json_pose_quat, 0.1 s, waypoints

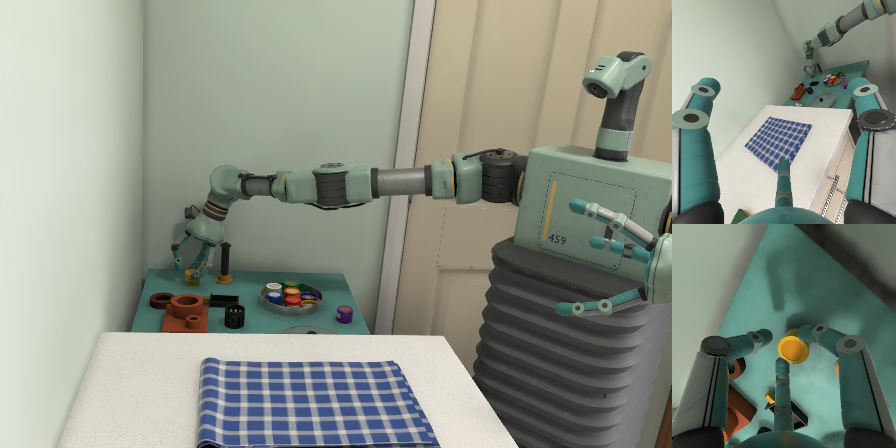R 397 -829 840, 29 -20 -93, -77 53 -36, 36, tips 0 -23 145, 25 12 146, -25 12 146. L 476 115 1184, 5 -100 -8, -100 -4 -3, 142, tips 0 82 147, 71 -41 147, -71 -41 147. Base. Camera 1366 373 1455, -75 -59 -29, -63 77 9
{"right": {"position": [0.397, -0.829, 0.840], "rotation": [0.085, -0.456, 0.871, -0.161], "gripper": 0.036, "thumb": [0.000, -0.023, 0.145], "index": [0.025, 0.012, 0.146], "middle": [-0.025, 0.012, 0.146]}, "left": {"position": [0.476, 0.115, 1.184], "rotation": [0.460, 0.525, -0.516, 0.497], "gripper": 0.142, "thumb": [0.000, 0.082, 0.147], "index": [0.071, -0.041, 0.147], "middle": [-0.071, -0.041, 0.147]}, "base": [0.000, 0.000, 0.000]}

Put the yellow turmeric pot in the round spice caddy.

{"right": {"position": [0.397, -0.829, 0.870], "rotation": [0.087, -0.456, 0.871, -0.164], "gripper": 0.022, "thumb": [0.000, -0.024, 0.145], "index": [0.019, 0.011, 0.145], "middle": [-0.019, 0.011, 0.145]}, "left": {"position": [0.476, 0.116, 1.184], "rotation": [0.459, 0.525, -0.516, 0.497]}, "base": [0.000, 0.000, 0.001]}
